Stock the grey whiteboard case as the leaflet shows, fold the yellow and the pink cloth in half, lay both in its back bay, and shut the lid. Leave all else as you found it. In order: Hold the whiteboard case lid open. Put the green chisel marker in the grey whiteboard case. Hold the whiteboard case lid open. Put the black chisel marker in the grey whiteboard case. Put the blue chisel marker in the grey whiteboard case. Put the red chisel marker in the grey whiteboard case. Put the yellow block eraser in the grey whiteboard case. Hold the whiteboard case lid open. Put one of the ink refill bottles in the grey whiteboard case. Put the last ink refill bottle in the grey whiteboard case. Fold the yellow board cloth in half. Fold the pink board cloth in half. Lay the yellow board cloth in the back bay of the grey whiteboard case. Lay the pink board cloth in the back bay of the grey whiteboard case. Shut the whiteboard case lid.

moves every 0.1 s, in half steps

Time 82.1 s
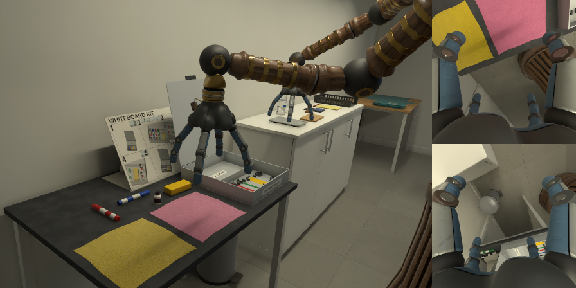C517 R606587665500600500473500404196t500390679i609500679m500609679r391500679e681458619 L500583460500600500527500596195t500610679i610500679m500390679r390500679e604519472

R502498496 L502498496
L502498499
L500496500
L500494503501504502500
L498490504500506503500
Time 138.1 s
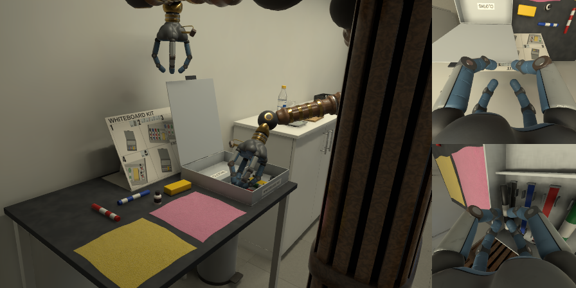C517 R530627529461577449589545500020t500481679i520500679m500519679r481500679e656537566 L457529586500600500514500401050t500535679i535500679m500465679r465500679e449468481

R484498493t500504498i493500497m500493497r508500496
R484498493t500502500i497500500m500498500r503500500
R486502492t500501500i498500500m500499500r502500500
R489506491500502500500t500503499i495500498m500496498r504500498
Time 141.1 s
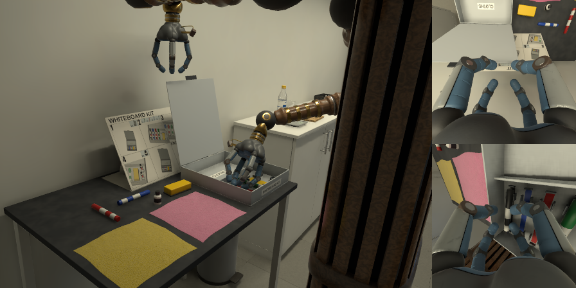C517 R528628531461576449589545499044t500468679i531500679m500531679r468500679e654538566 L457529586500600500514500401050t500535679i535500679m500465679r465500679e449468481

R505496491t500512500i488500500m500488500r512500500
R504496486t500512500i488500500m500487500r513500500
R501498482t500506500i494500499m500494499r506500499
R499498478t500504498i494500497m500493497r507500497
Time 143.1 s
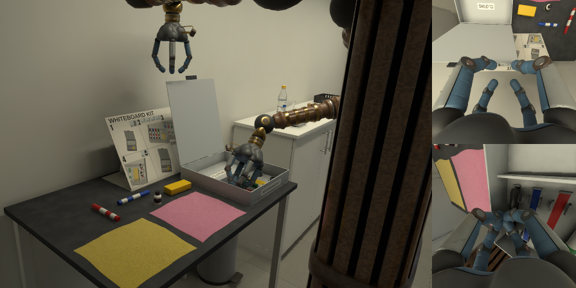C517 R526631526460577450589546499002t500488677i511499675m499509675r488499677e652541564 L457529586500600500514500401050t500535679i535500679m500465679r465500679e449468481

R509482505i494501497m501494497e505484512
R513480505500500500500t500499499i500501499m501501499r501501498e507482511
R518488506t500488501i512501502m501513502r489501501
R520494502t500483501i520500503m500521503r481501502
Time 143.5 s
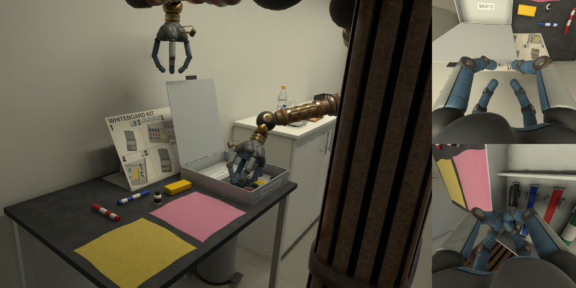C517 R529628528460577450589545499008t500485677i514500676m500512676r486499676e655538565 L457529586500600500514500401050t500535679i535500679m500465679r465500679e449468481

R519498500t500483502i519500503m500520503r481501503
R513500498
hold
R501500498
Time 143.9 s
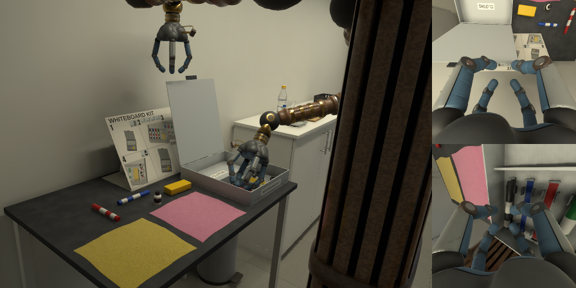C517 R531628528460577450589546498044t500468679i532500679m500532679r468500679e657537565 L457529586500600500514500401050t500535679i535500679m500465679r465500679e449468481

hold
hold
hold
R496502495505500496500t500505500i495500500m500495500r506500500
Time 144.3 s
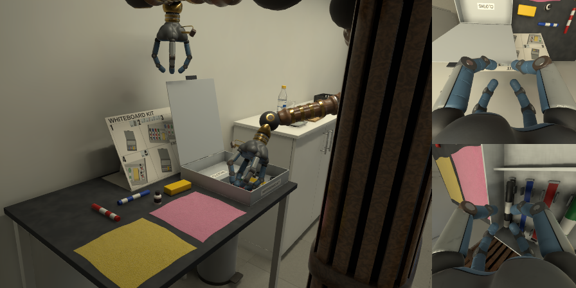C517 R531628528460577450589545499045t500468679i532500679m500532679r468500679e657537565 L457529586500600500514500401050t500535679i535500679m500465679r465500679e449468481

R492506493512500491500
R489508491514500488500i495500500
R489510491514502488500t500503499i496500499m500496499r505500498e474526494
R490512494512502491500t500501500i499500500m500499500r501500500e483532481
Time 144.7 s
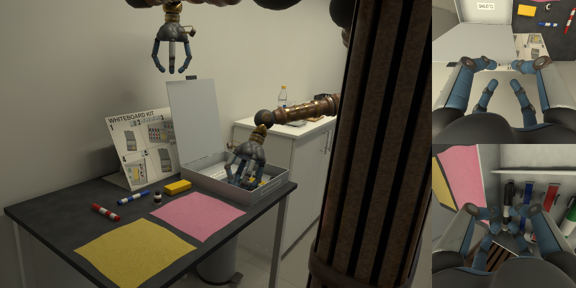C517 R529630527467584458593538502034t500474678i527500679m500527678r474500679e652540566 L457529586500600500514500401050t500535679i535500679m500465679r465500679e449468481

R496514495e490526482
R499516495503500499500e492516490
R500516496
R499510497
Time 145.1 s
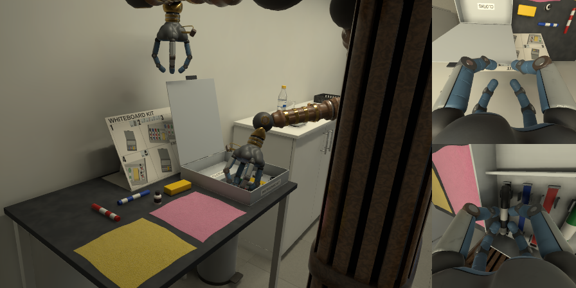C517 R529634527467586460593537503033t500474679i526500678m500526678r474500679e651544563 L457529586500600500514500401050t500535679i535500679m500465679r465500679e449468481

hold
Rr499500500
Rt500503500i499501501m500499501r503500500
Rt500505500i493501501m500493501r506500500
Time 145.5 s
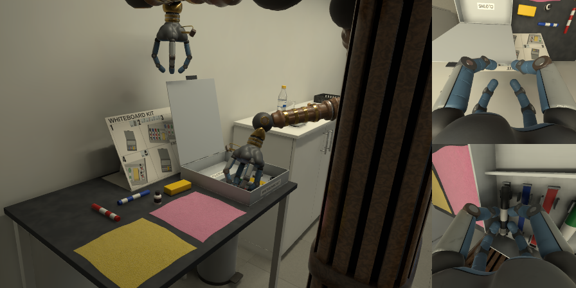C517 R528634527468586460593537503030t500475679i525499678m500525678r475500679e651544563 L457529586500600500514500401050t500535679i535500679m500465679r465500679e449468481

Rt500505500i496501501m500492501
R500500496t500505500i500501500m500495500r501500499
Rt500503500m500501500
Rt500503498i494500497m500495497r507501497
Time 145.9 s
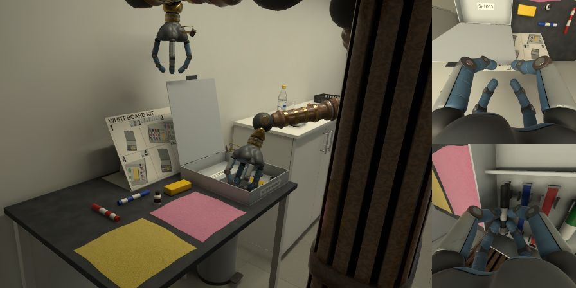C517 R528634527467586460593537503023t500479679i523500679m500521679r476499679e651544563 L457529586500600500514500401050t500535679i535500679m500465679r465500679e449468481

Rt500504497i490500496m499491495r511501496
R499500497
R496500500i494499498r508502497
R495500501i495497498m498495498
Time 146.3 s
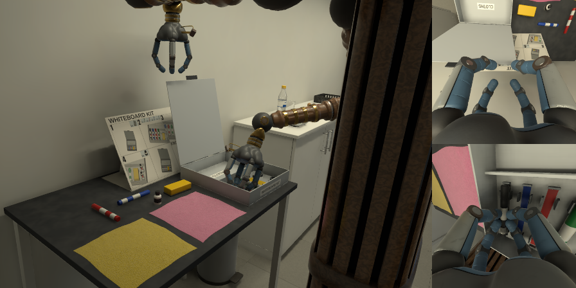C517 R528634528468586460593537503018t500481678i518502678m502517678r481498678e651544563 L457529586500600500514500401050t500535679i535500679m500465679r465500679e449468481

R496500500t500504498m497494498
Ri495496497r506504497
R498498499t500502499i496497498m497495498r505503498
Rt500501500i499499499m499499499r502501499
